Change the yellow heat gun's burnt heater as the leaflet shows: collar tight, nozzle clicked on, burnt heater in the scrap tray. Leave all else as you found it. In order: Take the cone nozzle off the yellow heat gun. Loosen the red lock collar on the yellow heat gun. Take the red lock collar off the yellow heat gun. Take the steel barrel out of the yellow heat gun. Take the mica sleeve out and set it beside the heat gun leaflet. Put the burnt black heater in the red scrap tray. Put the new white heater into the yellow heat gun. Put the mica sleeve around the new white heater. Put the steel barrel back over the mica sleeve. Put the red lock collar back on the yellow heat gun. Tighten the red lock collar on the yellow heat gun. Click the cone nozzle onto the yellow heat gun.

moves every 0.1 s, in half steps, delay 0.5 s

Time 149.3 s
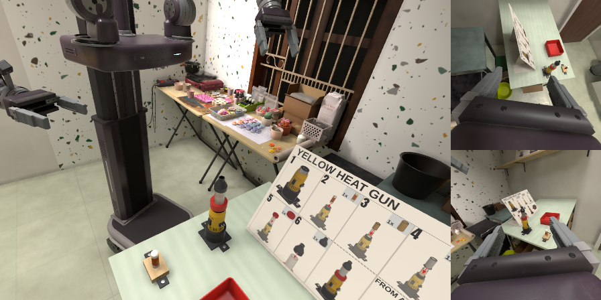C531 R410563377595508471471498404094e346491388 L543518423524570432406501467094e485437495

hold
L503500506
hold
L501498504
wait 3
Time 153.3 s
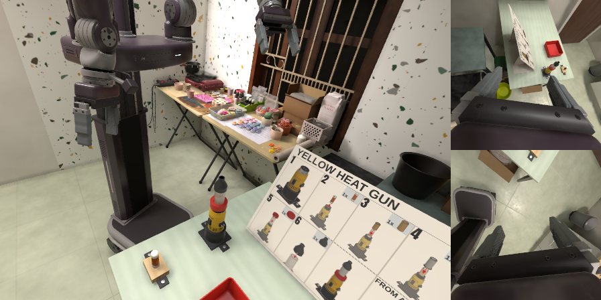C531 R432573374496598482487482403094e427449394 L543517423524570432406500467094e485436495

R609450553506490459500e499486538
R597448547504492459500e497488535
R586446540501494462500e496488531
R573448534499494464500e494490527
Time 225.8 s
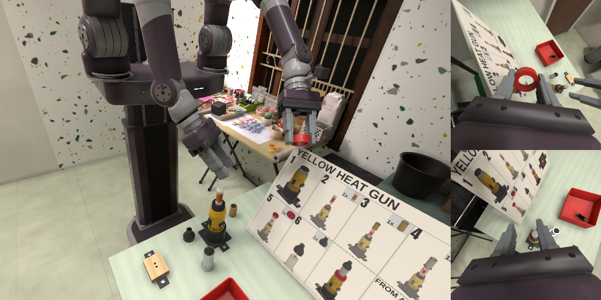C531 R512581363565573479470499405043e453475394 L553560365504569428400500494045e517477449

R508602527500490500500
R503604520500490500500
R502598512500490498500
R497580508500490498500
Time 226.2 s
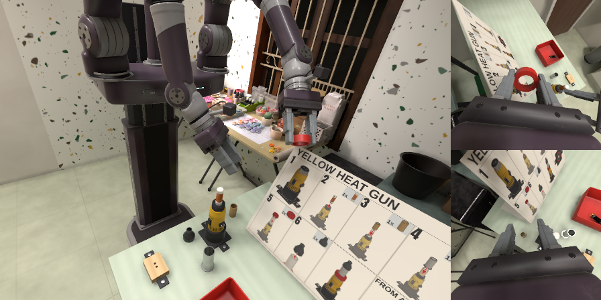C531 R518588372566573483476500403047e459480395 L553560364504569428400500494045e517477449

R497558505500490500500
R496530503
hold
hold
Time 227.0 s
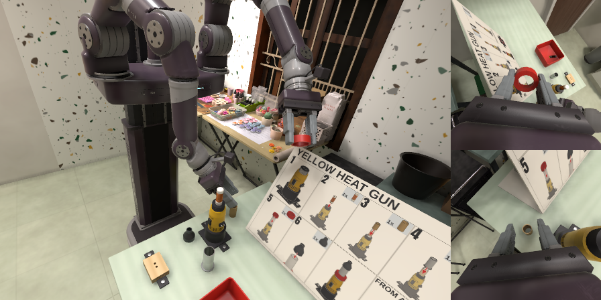C531 R520623378568573493489500401047e470512389 L553560364504569428400500494045e517477449

R506544501
R500524502
R498506502
hold
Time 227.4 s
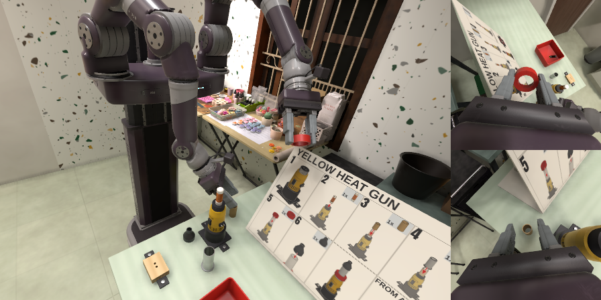C531 R521625378568573493489500401047e471514389 L553560365504569428400500494045e517477449

R498498500500500498471
hold
hold
hold
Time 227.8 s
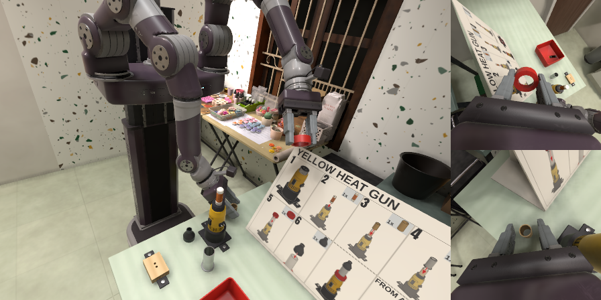C531 R523634378568573493489500401047e472523389 L553560364504569428400500494045e517477449

hold
hold
R498462500500502500500
R498426498500506500500
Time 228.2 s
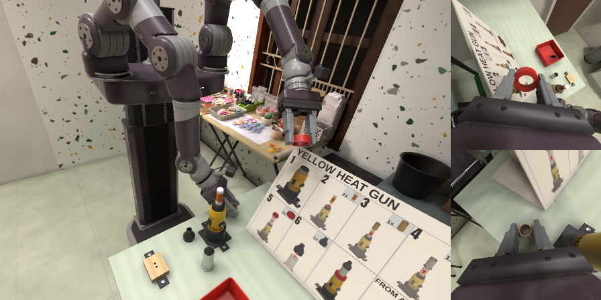C531 R523634378568573493489500401022e472524389 L553560364504569428400500494045e517477449

R497404496500508500500
R495396495500510500500
R492392489500510500500
R488396484500510500500
R483398476500510500500
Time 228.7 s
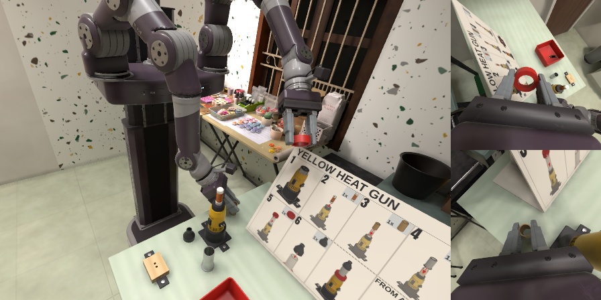C531 R523629378568573492488500401022e472521389 L553560364504569428400500494045e517477449

R479402469502512500500
R472410460502512500500
R467422452500510500500
R462444445500510502500
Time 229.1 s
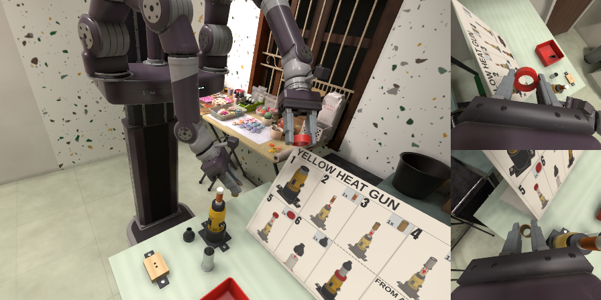C531 R522607376567573486481499402022e468501392 L553560365504569428400500494045e517477449

R461466441500512502500
R467492450500512500500
R477512467498510500500
R488512484498508500500
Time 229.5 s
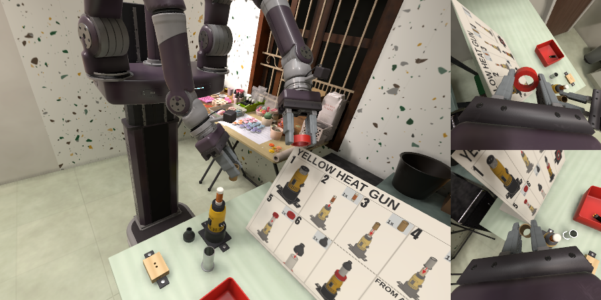C531 R517587368567572482473500404022e459482394 L553560364504569428400500494045e517477449

hold
hold
hold
R498508500
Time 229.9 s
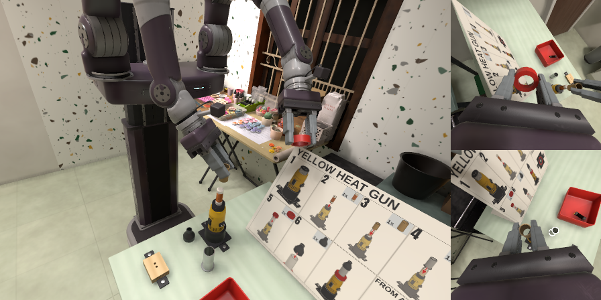C531 R510583357565573477466501406022e453476390 L553560364504569428400500494045e517477449

R498518500
R498520500
R498514502
R498510502
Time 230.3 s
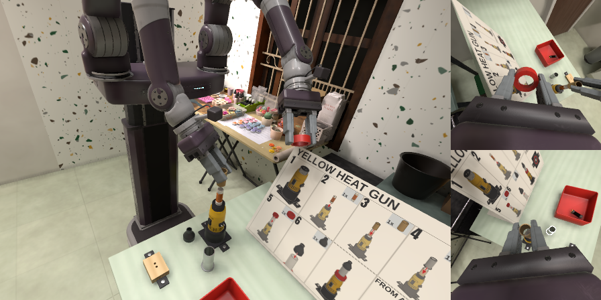C531 R509584356564573475464500407022e453478389 L553560364504569428400500494045e517477449

R498508502
R498506502
hold
R498498502
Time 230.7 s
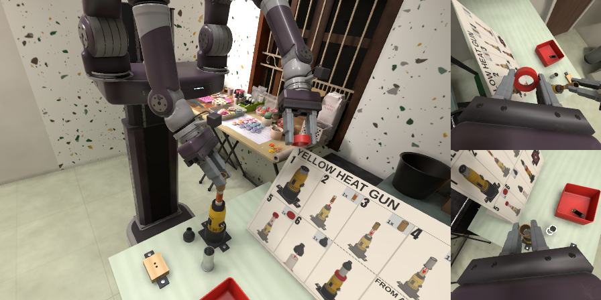C531 R509587356564573475464500407022e454480388 L553560364504569428400500494045e517477449

hold
R498502502
R498522502
R498542500
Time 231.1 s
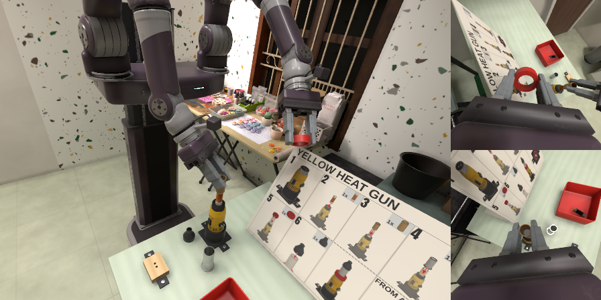C531 R509589356564573475464500407022e454482388 L553560364504569428400500494045e517477449

R498548500
R498542502
R498526502
R498510502500500500524
hold
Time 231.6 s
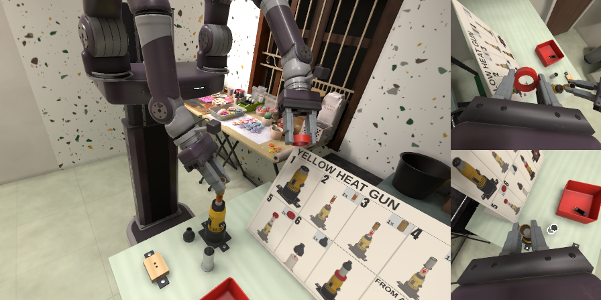C531 R509594356564573475464500407022e456486386 L553560365504569428400500494045e517477449

hold
hold
hold
hold
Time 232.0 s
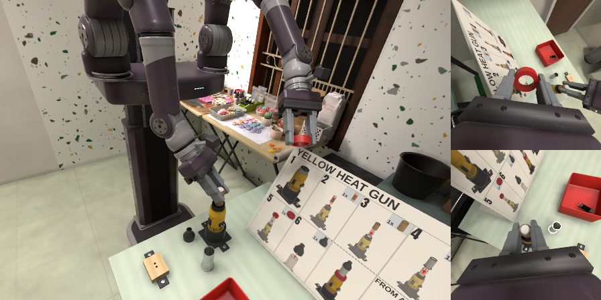C531 R509600356564573475464500407023e458492385 L553560364504569428400500494045e517477449

R498464502
R496428501
R495406495
R494402487500500500503
R492412475
R489430465
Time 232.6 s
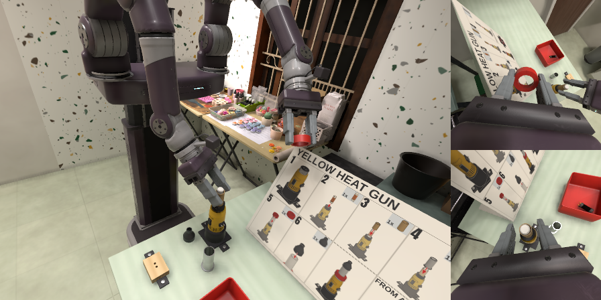C531 R509600356564573475464500407046e458492384 L553560364504569428400500494045e517477449

R488460455
R485488450
R485522450
R485548454500500498503
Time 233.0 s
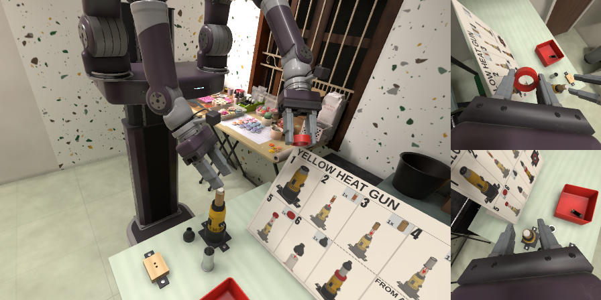C531 R509583355564573475464500407049e452477389 L553560365504569428400500494045e517477449

R486574462
R488590469
R491598477
R494600485
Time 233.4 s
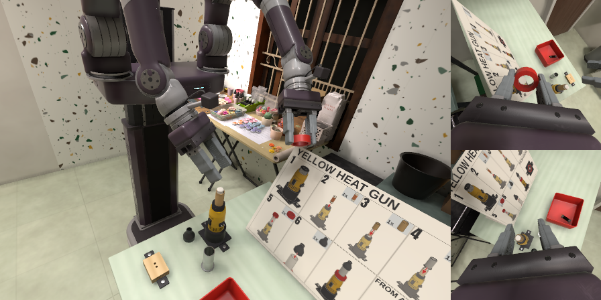C531 R506574346564573476464500407049e448471386 L553560364504569428400500494045e517477449

R495600493
R495594497e516586471
R496576499
R498554500
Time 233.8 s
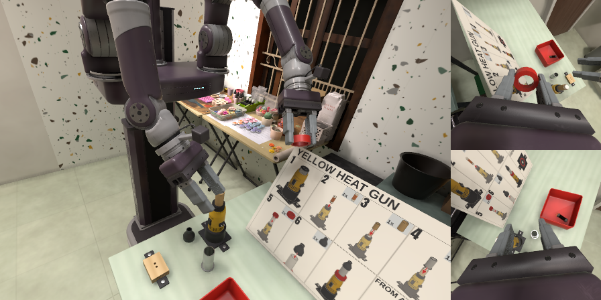C531 R504592336564573476464501407052e450489373 L553560364504569428400500494045e517477449

R498526502
hold
R498498502
hold
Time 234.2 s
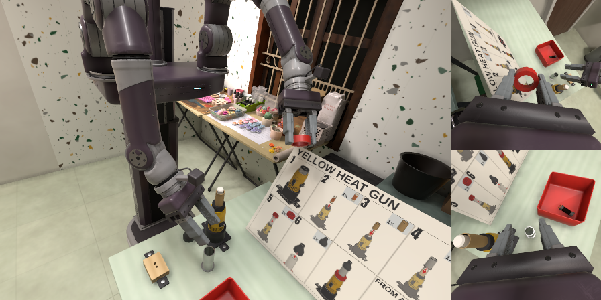C531 R503610334564573476464501407052e453503368 L553560364504569428400500494045e517477449

R502502500
R508522497
R514544496
R512552498
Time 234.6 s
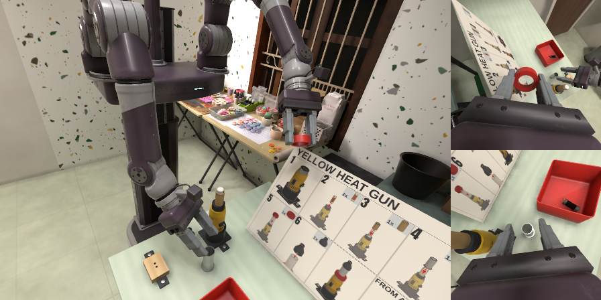C531 R503618334564572476464501407052e453510367 L553560364504569428400500494045e517477449

R508544499
R502526502
hold
hold
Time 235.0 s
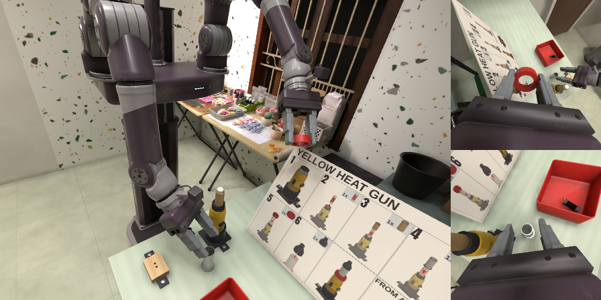C531 R504620334564572475464500407052e454512366 L553560364504569428400500494045e517477449

R498496500500500500460
R498498500500500500460
R498498500500500500465
R500498502
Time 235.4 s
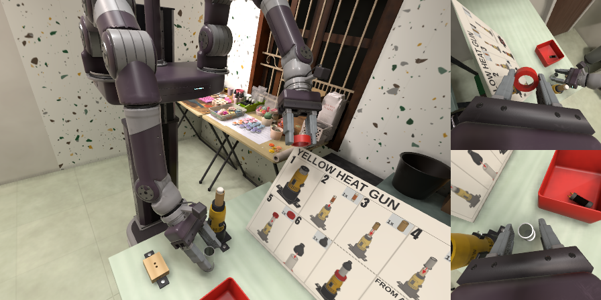C531 R506629333564573476464501407052e456522366 L553560364504569428400500494045e517477449

hold
hold
hold
R498464502
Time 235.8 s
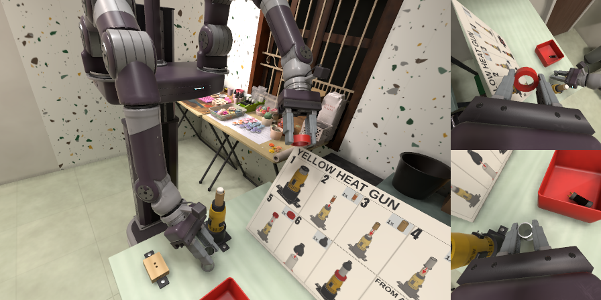C531 R506629333564573476464500407027e456522366 L553560364504569428400500494045e517477449

R498426502
R499404506
R501396510
R504392516
R503394520
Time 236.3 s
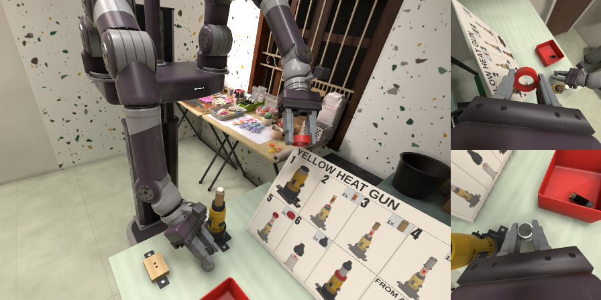C531 R506629333564573476464501407027e456522366 L553560364504569428400500494045e517477449

R504398528
R507400535500500500500
R508410545
R510422553
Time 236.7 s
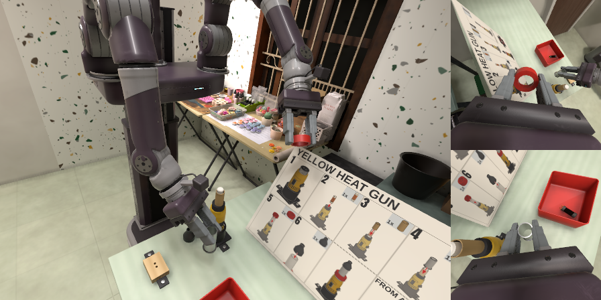C531 R506605335564572475464500407027e454499370 L553560364504569428400500494045e517477449

R511444563
R511466565
R508492555
R506510540
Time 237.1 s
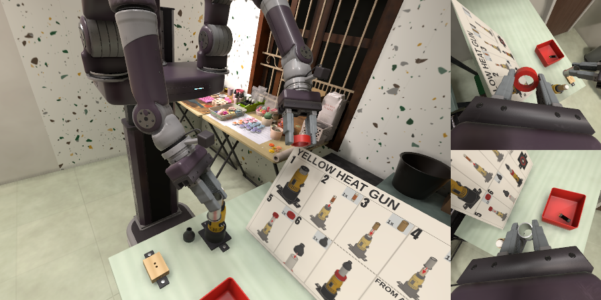C531 R507587340564572474463500407027e452484377 L553560364504569428400500494045e517477449

R503512520
hold
hold
hold
